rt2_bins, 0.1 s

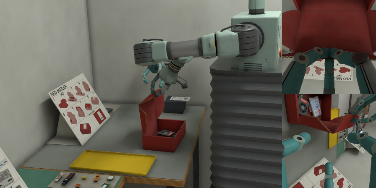R 540 -182 1036, -21 82 -53, 43 57 70, 74, tips 0 -45 147, 39 23 147, -39 22 146. L 468 -1 1022, 57 -3 -82, -42 85 -32, 4, tips 0 9 146, 6 -2 146, -12 -6 148. Base. Camera -121 1614 1520, 37 -89 -28, -93 -37 -5

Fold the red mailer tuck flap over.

0 128 128 128 128 128 128 80 128 128 128 128 128 128 128 128 128 128 128 128 128 128 128 177 128 145 130 145 118 130 110 118 130 128 128 128
